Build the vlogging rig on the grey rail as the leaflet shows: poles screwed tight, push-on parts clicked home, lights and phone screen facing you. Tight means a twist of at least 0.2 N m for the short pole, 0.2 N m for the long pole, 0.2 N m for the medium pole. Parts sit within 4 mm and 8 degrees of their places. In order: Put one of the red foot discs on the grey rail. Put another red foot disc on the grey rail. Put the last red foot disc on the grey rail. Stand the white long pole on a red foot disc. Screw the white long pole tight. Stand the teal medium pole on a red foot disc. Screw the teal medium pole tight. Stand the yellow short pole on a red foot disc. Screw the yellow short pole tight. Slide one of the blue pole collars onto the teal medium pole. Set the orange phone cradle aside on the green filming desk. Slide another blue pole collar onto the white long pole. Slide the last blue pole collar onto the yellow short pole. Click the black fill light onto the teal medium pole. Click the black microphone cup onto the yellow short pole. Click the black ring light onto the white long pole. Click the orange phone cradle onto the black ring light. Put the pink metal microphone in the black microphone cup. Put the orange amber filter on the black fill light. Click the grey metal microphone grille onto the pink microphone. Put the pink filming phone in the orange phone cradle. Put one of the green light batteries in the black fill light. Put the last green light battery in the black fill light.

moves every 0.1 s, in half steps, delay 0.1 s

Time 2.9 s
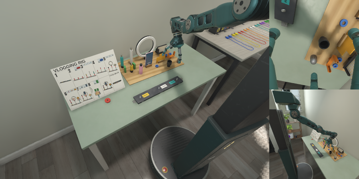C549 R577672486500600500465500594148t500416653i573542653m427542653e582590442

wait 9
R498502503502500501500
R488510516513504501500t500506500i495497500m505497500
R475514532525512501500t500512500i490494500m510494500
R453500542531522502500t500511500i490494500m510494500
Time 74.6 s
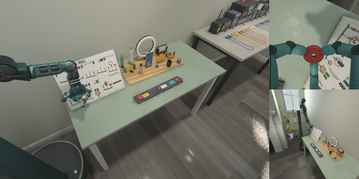C549 R419685380500600500461500592035t500474636i522513636m478513636e362601362

Ri494495497m506494496 B474499524
R501498496i494495496m506494496 B464499534
Ri494495496m506494496 B455498541
Ri494495496m506494496 B448498547
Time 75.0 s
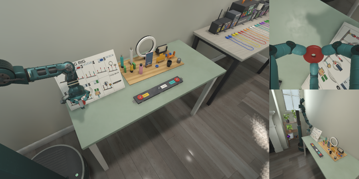C549 R418684375500600500452501588035t500474636i522513636m478513636e363601352

R501500498i494495496m506494496 B442497552
Ri494495496m506494496 B438497556
Ri494495496m506494496 B435496559
Ri494495496m506494496 B433496561
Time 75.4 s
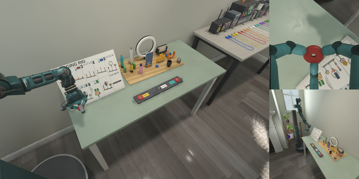C549 R419684367500600500440500580035t500474636i522513636m478513636e367601338

Ri494495496m506494496 B434496560
Ri494495496m506494496 B436496557
Ri494495497m506494496 B439497555
Ri494495497m506494496 B443497550
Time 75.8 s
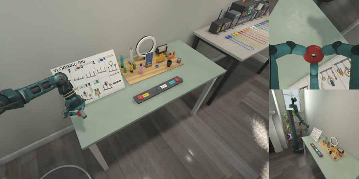C549 R421684358500600500426500567035t500474636i522513636m478513636e375601320

Ri494495496m506494496 B450498545
Ri494495496m506494496 B458498537
Ri494495496m506494496 B467499529
Ri494495496m506494496 B477499521
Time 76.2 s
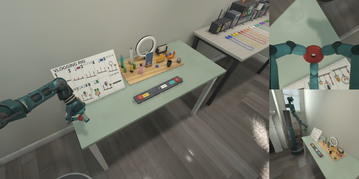C549 R424684351500600500418500557035t500474636i522513636m478513636e384601307

R497500503i494495496m506494496 B487499512
R499500503i494495496m506494496 B495499506
Ri494495497m506494496 B496499507
Ri494495497m506494496 B493499515
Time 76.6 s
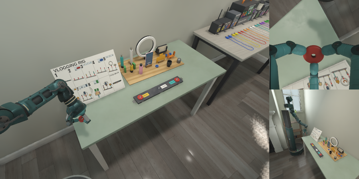C549 R425684350500600500416500555035t500474636i522513636m478513636e387601303

Ri494495497m506494496 B487499525
R501500497i494495496m506494496 B482499533
Ri494494496m506494496 B477499539
Ri494494496m506494496 B473498545
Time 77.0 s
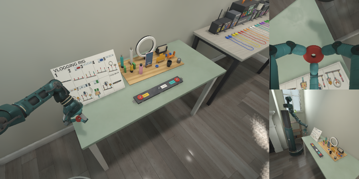C549 R419685350500600500411500546035t500474636i522513636m478513636e387601299

Ri494495496m506494496 B470498552
Ri494495496m506494496 B467498557
Ri494495496m506494496 B464497563
Ri494495496m506494496 B461497570
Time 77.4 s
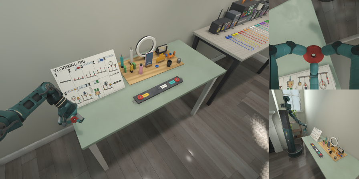C549 R413685348501600500405501531035t500474636i522513636m478513636e389601294

R500498498i494495497m506494496 B459497573
Ri494495497m506494496 B458497575
Ri494494497m506494496 B457496578
Ri494494496m506494496 B456496579
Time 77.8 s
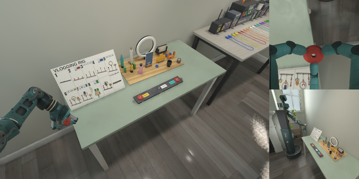C549 R404684343500600500400500508035t500474636i522513636m478513636e393601286

Ri494494496m506494496 B456496578
Ri494494496m506493496 B457496577
Rt500506497i495494496m506493496 B458496575
Ri495494496m506493496 B460497571
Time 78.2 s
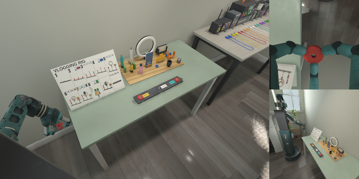C549 R396684337500600500401500483035t500474636i522513636m478513636e399601278

Ri495494496m506493496 B462497567
Ri495494496m506493496 B464497563
R499502502i495494496m506493496 B467498557
Ri495494497m506493496 B471498549
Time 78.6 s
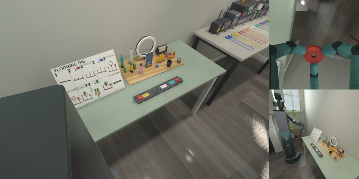C549 R391684329500600500407500462035t500474636i522513636m478513636e407601272

Ri495494497m506493496 B475498542
Ri495494497m506493496 B479499535
Ri495494496m506493496 B483499527
R499500502i495494496m506493496 B487499521
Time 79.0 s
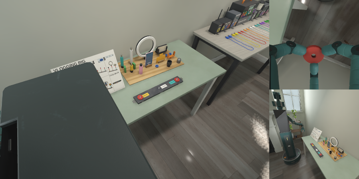C549 R389685325500600500413500451035t500474636i522513636m478513636e412601270

Ri495494497m506493496 B492499513
R502498501i495494497m506493496
Ri495494497m506493496 B496499502
Ri495494497m506493496 B490499503
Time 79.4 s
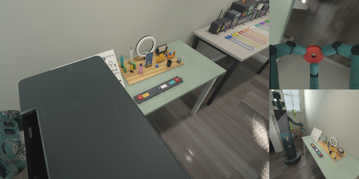C549 R389684325500600500415500448035t500474636i522513636m478513636e415601270

Ri495494497m506493496 B481499501
R504500501i495494497m506493496 B472499497
Ri495494496m506493496 B463500493
Ri495494496m506493496 B456500491
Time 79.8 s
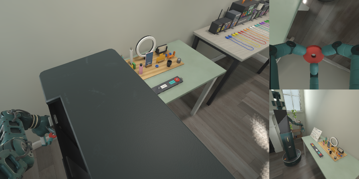C549 R395685327501600500416501446035t500474636i522513636m478513636e421601273

Ri495494497m506493496 B450501492
Ri495494497m506493496 B444501493
Ri495494497m506493496 B440501494
Ri495494497m506493496 B436501496
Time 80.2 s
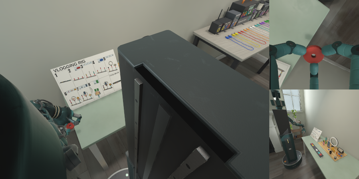C549 R414685340500600500416501446035t500474636i522513636m478513636e439601285

Ri495494497m506493496 B434502496
Ri495494497m506493496 B432502497
Ri495494497m506493496 B431502499
Ri495494497m505493496 B431502501
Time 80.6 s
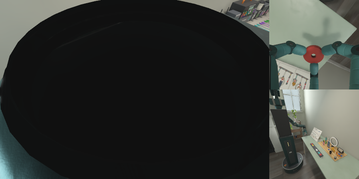C549 R440684356500600500415500447035t500474636i522513636m478513636e464601301

Ri495494497m505493496 B432501502
Ri495494497m505493496 B435501504
Ri495494496m505493496 B439501503
Ri495494496m505493496 B443501503
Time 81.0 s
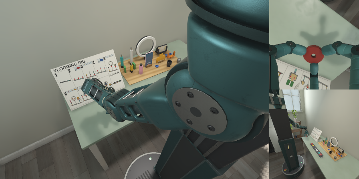C549 R465684372500600500416500446035t500474636i522513636m478513636e489601316

Ri495494497m505493496 B449501504
Ri495494497m505493496 B455501504
Ri495494497m505493496 B462501503
Ri495494497m505493496 B470501503
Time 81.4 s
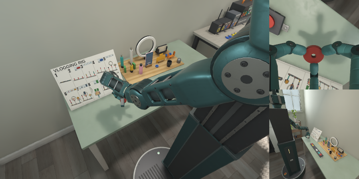C549 R483684383500600500416500446035t500474636i522513636m478513636e508601328

Ri495494497m505493496 B478501503
Ri495494497m505493496 B486501503
Ri495494497m505493496 B494501501
Ri495494497m505493496 B497501492
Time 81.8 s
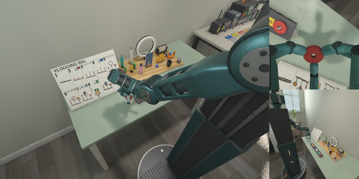C549 R490684387500600500416500446035t500474636i522513636m478513636e517601334

Ri495494497m505493496 B494501478
R501500501i495494497m505493496 B489501462
Ri495494497m505493496 B484502451
Ri495494496m505493496 B480502441
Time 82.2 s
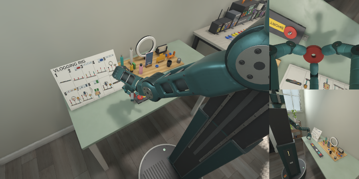C549 R499685395501600501412501453035t500474636i522513636m478513636e521601338

Ri495494496m505493496 B477502436
Ri495494497m505493496 B476502434
Ri495494497m505493496 B476502432
Ri495494497m505493496 B477502434
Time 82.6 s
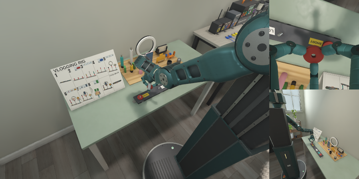C549 R529685413500600500404500472035t500474636i522513636m478513636e538601352

Ri495494497m505493496 B479502437
R502500501i495494497m505493496 B482502445
R500500500i495494497m505493496 B486501456
Ri495494497m505493496 B490501469
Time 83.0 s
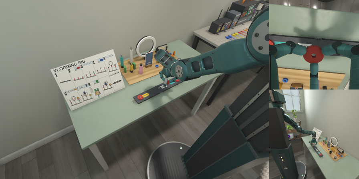C549 R558685423500600500400500490035t500474636i522513636m478513636e556601362

Ri495494497m505493496 B494501482
Ri495494497m505493496
R494500499i495494497m505493496
R496500499i495494497m505493496
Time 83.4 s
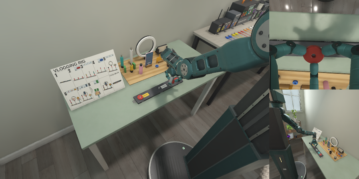C549 R564684424500600500400500494035t500474636i522513636m478513636e562601365

Ri495494497m505493497
Ri495494497m505493497
Ri495494496m505493496
Ri495494497m505493496
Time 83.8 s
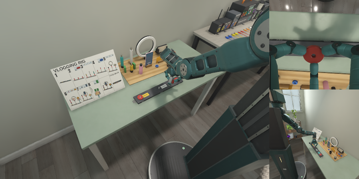C549 R564685425500600500400500494035t500474636i522513636m478513636e561601365

Ri495494497m505493496
Ri495494497m505493496
Ri495494497m505493496
Ri495494497m505493496 B500500498
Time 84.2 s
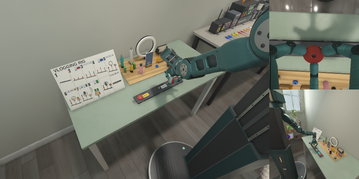C549 R564685425500600500400500495035t500474636i522513636m478513636e562601365

Ri495494497m505493496 B500500491
Ri495494496m505493496 B500500479
Ri495494496m505493496 B500500467
R502500500i495494497m505493496 B500500456
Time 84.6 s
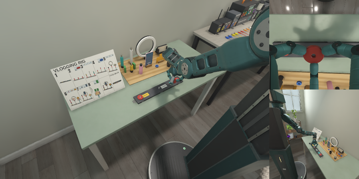C549 R569684426500600500400500499035t500474636i522513636m478513636e563601366

Ri495494497m505493496 B499500447
R502500500i495494497m505493496 B499500440
Ri495494497m505493496 B500500434
R502500500i495494497m505493496 B500500428
